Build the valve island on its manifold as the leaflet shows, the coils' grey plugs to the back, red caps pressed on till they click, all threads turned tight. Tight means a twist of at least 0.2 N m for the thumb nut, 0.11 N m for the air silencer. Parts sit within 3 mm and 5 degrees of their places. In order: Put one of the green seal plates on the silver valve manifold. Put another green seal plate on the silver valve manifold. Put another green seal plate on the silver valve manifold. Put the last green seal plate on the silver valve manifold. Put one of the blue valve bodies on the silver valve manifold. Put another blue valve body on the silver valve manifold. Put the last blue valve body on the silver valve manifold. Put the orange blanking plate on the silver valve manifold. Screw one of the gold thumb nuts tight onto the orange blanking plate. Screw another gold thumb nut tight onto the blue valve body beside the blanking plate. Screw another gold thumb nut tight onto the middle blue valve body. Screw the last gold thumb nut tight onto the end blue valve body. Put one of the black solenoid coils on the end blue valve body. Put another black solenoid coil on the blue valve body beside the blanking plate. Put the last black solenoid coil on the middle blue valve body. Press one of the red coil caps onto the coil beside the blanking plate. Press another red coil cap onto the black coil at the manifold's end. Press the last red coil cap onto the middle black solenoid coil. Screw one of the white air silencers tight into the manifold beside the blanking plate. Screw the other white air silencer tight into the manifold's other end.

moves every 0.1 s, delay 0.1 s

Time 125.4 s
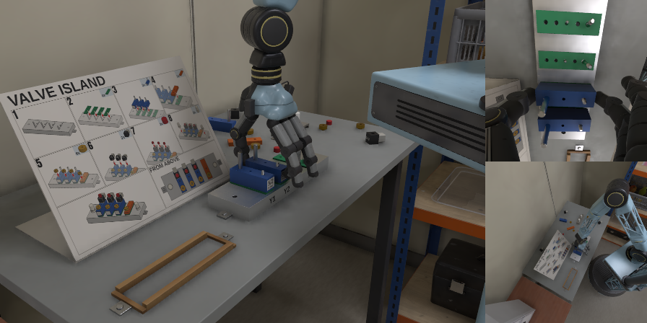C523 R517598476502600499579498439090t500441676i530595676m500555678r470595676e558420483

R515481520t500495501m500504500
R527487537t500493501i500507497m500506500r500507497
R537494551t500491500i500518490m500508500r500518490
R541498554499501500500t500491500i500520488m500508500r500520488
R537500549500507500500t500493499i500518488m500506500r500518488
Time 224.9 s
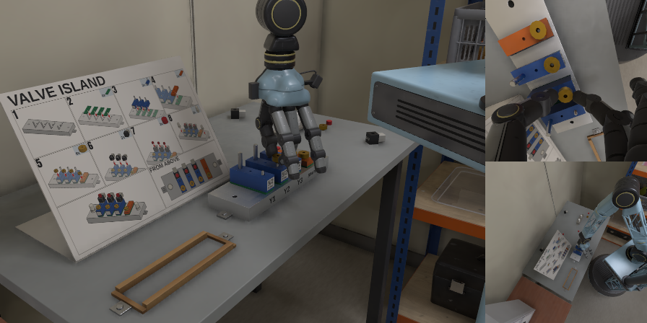C523 R522591471501600498546498411021t500475676i530607670m500520678r470607670e562413474

R500503500
R501502501
hold
R500501500m500494498
Ri500499500r500499500
hold
R500500500t500505499i500498501m500493498r500498501
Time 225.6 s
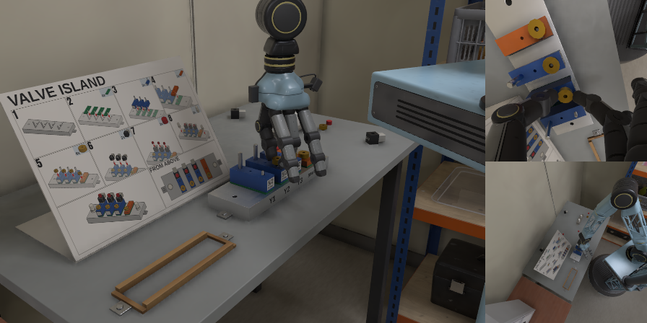C523 R522592471501600499546498411021t500475676i530606671m500520678r470606671e561414474

Ri500496502m500492498r500496502
Ri500495503r500495503
Ri500495503
hold
Ri500498501r500498501
R501500500500504500500t500503499m500495498
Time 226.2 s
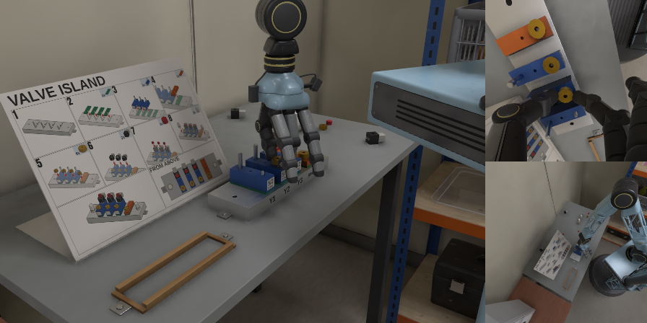C523 R522592471501600499546498411021t500475676i530600674m500520678r470601674e561414474

R501500500500517500500t500501500i500501500m500499500r500501500
R501501502500525500500t500499500m500501500
R501502507501519500500i500501499
R499502510t500499500
R491501504
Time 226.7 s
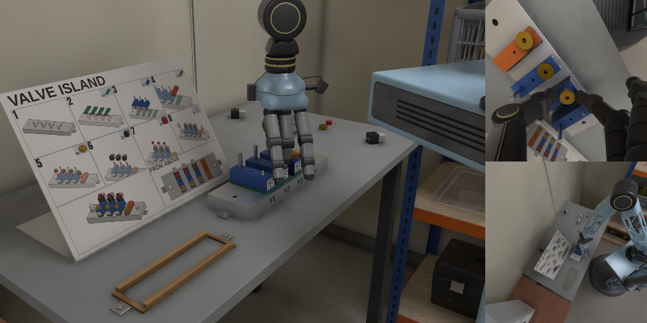C523 R522593473501600499522499402028t500475676i530600674m500526679r470602673e559413472

R485501496t500501500
R488501488t500501500m500492498
R500500486m500493498
R514499491m500498500
R521499499i500510494m500502500r500510494
